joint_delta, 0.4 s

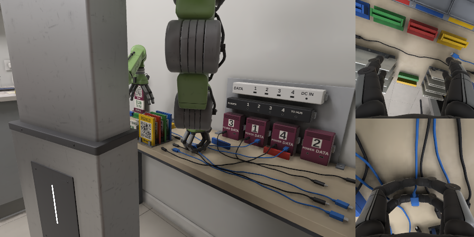R joints -20 -27 45 80 140 120 14, 382 -87 -1, 1 1 -100, -82 58 0, 0, tips 18 -4 130, 18 9 130, -18 12 128, -18 -14 129. L joints 17 41 -17 96 75 -165 149, 559 342 143, 2 1 -100, 1 -100 -1, 126, tips 18 74 147, 18 -74 147, -18 -74 147, -18 74 147. Torso joints 736. Base. Camera -404 -408 367, 85 45 -26, 47 -88 2

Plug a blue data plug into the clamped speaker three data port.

R540494565515426618531501t501519483i500470474m500473479r500529478 B500500500
